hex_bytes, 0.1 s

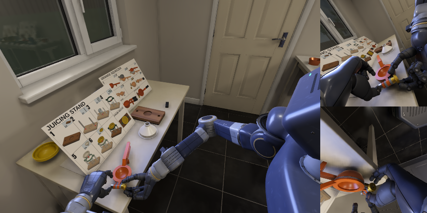R -156 630 347, -99 15 -1, 15 95 -29, 30, tips 15 24 124, 24 69 126, 6 69 126, -10 40 66, -21 39 59. L -217 598 344, 16 86 49, -3 50 -87, 18, tips 15 -24 124, 15 -70 126, 6 -43 74, -10 -40 66, -22 -39 60. Base. Camera 671, -2 57 82, 100 3 0

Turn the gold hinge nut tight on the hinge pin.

800800800800800800AB28008008008008008008008008008008008008008008007FF81D83A800800800CF8800800800800800800800800800800800800800800800800800800
